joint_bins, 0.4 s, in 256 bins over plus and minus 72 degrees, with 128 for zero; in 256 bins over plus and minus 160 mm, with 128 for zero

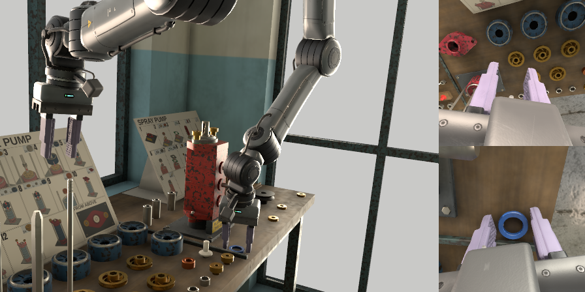R joints 4 23 -91 68 4 -53 142, 104 -141 15, 10 -14 -98, -82 -58 0, 48. L joints -43 6 -2 127 9 -81 -7, 200 276 276, 6 7 -100, -7 -99 -7, 36. Torso joints 736. Base. Camera -564 612 452, 70 -69 -18, -70 -72 7

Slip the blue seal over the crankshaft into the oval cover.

128 128 129 128 126 128 128 95 128 128 128 128 128 128 128 98 128 128 128 128
